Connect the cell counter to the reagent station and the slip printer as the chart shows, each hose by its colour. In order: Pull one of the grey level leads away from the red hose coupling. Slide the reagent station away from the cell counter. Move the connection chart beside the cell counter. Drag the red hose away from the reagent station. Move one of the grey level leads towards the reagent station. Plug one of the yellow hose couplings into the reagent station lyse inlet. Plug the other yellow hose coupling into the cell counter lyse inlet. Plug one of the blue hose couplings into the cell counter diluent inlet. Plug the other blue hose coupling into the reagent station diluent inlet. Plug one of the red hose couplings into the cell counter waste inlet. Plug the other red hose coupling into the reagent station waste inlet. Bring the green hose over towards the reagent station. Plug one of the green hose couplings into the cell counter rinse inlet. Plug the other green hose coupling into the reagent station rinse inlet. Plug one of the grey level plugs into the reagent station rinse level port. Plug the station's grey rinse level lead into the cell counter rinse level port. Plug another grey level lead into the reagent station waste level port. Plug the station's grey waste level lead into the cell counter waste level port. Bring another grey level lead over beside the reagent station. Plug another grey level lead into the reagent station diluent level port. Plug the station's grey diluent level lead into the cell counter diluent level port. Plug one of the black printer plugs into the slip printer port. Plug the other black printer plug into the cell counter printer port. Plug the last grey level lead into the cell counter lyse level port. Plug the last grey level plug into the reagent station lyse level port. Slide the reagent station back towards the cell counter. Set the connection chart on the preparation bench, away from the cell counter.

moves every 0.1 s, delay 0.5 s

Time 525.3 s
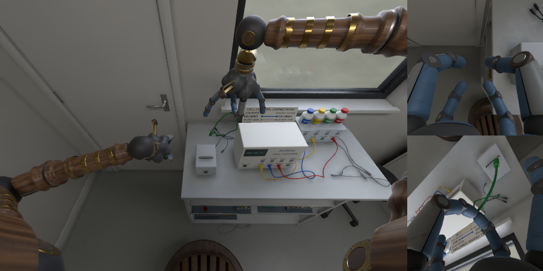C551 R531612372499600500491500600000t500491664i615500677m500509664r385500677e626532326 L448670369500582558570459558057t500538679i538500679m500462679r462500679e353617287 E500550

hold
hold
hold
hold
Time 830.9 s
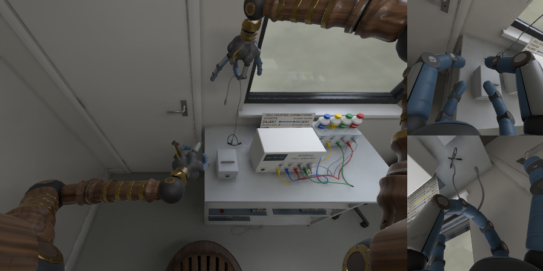C551 R538603426495598520478479595000t500491664i616500677m500505665r384500677e612529334 L491664358522548585539416538057t500538678i538500679m500462679r462500679e372636293 E500550

R500479499e497482503 L500479498e500479501
R500478499e497483503 L500479499e500479501
R500479498e497483503 L500479499e500479501
R500479498e497483503 L500479499e500479501
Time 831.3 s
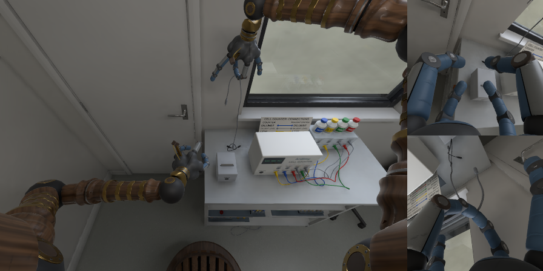C551 R538603426495598520478479595000t500491664i616500677m500505665r384500677e612528333 L491664358522548585539416538057t500538678i538500679m500462679r462500679e372635293 E500550

R500479498e497483503 L500479498e500479501
R500479498e497483503 L500480498e500479500
R500479498e497483503 L500480499e500479500
R500480498e497483503 L500481499e500479500
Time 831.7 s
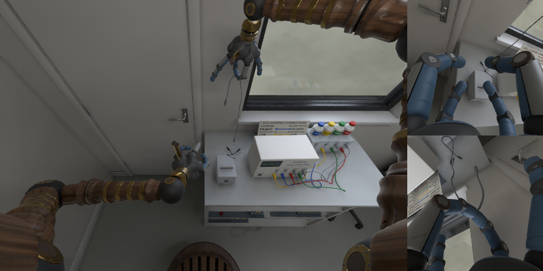C551 R538603426495598520478479595000t500491664i616500677m500505665r384500677e612528333 L491664358522548585539416537057t500538678i538500679m500462679r462500679e372635293 E500550

R500484499e497485504 L500484499e500480499
R500490499e497491504 L500490498e500486499
hold
hold
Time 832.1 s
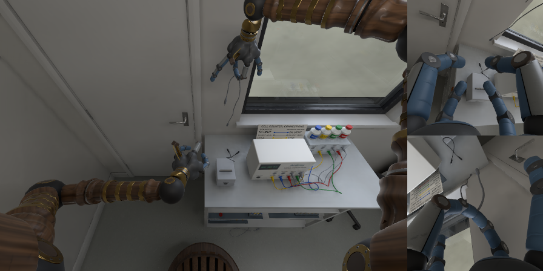C551 R538603426495598520478479595000t500491664i616500677m500505665r384500677e612528333 L491665358522548585539416537057t500538678i538500679m500462679r462500679e372635293 E500550

hold
hold
hold
hold
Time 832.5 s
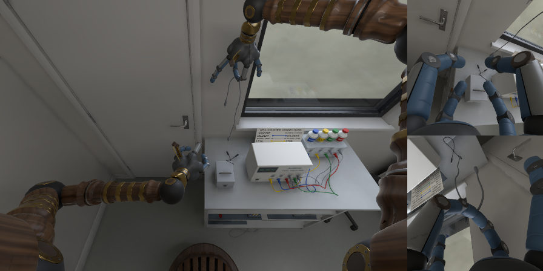C551 R538605426495598520478479595000t500491664i616500677m500505665r384500677e612530334 L491667358522548585539416537057t500538678i538500679m500462679r462500679e371637292 E500550

hold
L500499499
hold
hold
